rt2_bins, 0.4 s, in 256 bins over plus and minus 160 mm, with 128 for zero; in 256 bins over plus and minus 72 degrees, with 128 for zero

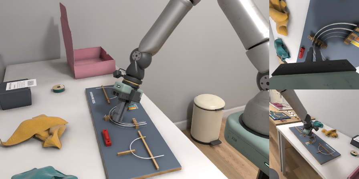R 466 -243 872, 49 21 -85, -78 -33 -53, 8. Camera 685 433 1329, -35 -83 -44, -92 39 -1

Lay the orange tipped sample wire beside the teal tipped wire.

0 119 123 142 128 129 129 234
